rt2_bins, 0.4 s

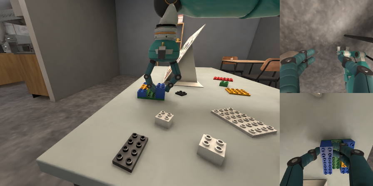R 456 -248 43, 7 -3 -100, 60 80 1, 26, tips 0 -22 144, 12 22 146, -12 22 146. L 330 392 195, 0 0 -100, 0 -100 0, 60, tips 0 39 145, 12 -38 147, -12 -38 147. Base. Camera 170 -38 150, 85 -39 -35, -42 -91 0

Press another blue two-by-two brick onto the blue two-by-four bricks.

0 128 128 133 128 128 128 185 128 118 130 128 138 130 128 138 130 128 128 128 128 128 128 133 128 128 128 128 128 128 128 128 128 128 128 128
